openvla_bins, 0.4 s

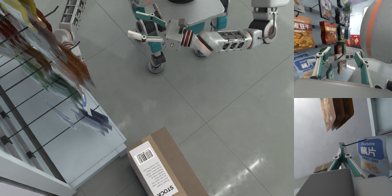R -260 -47 1201, 35 78 -52, -93 36 -9, 2. L -41 -270 1154, -96 -27 5, 26 -81 53, 90. Camera 1798, -1 -38 -93

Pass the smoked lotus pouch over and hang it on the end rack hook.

120 135 129 128 128 128 4 128 128 128 128 128 128 159
